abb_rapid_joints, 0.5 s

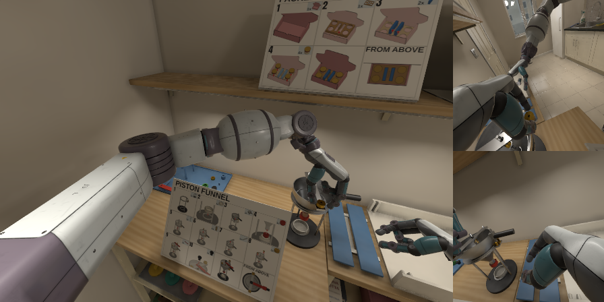R joints 58 100 -80 119 17 1 125, 518 -446 175, 27 71 -65, 93 -36 0, 10, tips 21 37 153, 23 80 154, 8 54 93. L joints 92 8 -82 79 115 -72 -35, 565 -252 266, -26 6 -96, 28 96 -2, 14, tips 22 -34 153, 23 -82 155, 9 -54 91. Torso joints 553. Base. Camera 139 9 695, 85 9 -52, 10 -99 0
T_ROB_R: MoveAbsJ [57.6,99.7,-80.3,119.2,16.8,1.0,124.8], vmax, fine, tool0;
T_ROB_R: g_MoveTo 9.9;
T_ROB_R: Set_thumb [21.0,36.7,153.2];
T_ROB_R: Set_index [23.2,79.7,154.5];
T_ROB_R: Set_middle [8.1,54.4,92.8];
T_ROB_L: MoveAbsJ [92.4,7.9,-82.5,79.1,115.0,-72.1,-35.5], vmax, fine, tool0;
T_ROB_L: g_MoveTo 14.1;
T_ROB_L: Set_thumb [21.5,-33.7,153.1];
T_ROB_L: Set_index [23.1,-82.0,154.7];
T_ROB_L: Set_middle [8.6,-54.3,91.1];
Set_torso [552.8];
Set_base [0.0,0.0,0.0];

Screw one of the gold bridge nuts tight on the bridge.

T_ROB_R: g_MoveTo 10.1;
T_ROB_R: Set_thumb [21.0,36.4,153.2];
T_ROB_R: Set_index [23.0,79.5,154.4];
T_ROB_R: Set_middle [8.0,54.5,93.0];
T_ROB_L: MoveAbsJ [96.6,16.2,-88.9,94.6,98.8,-51.5,4.4], vmax, fine, tool0;
T_ROB_L: g_MoveTo 13.4;
T_ROB_L: Set_thumb [21.6,-34.3,153.1];
T_ROB_L: Set_index [22.5,-81.8,154.6];
T_ROB_L: Set_middle [8.6,-54.4,91.4];
Set_base [0.0,-0.1,0.0];
